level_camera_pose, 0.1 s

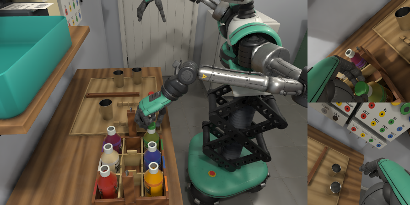R -10 270 1047, 0 100 0, -99 0 17, 96, tips 15 -12 123, 21 106 124, 4 106 125, -13 107 122, -28 104 102. L -10 469 532, 1 100 0, 100 -1 1, 22, tips 15 -28 124, 24 -65 125, 5 -65 125, -10 -43 56, -22 -42 51. Base. Camera 641, 0 58 81, 100 0 0
R498567512500600500401500517096t500500500i500500500m500500500r500500500l500500500 L498617383501600500600499501022t500500500i500500500m500500500r500500500l500500500 B500500500

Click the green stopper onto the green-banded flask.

R497568512 L498618383502600500600498501024t500501500i500498500m500498500
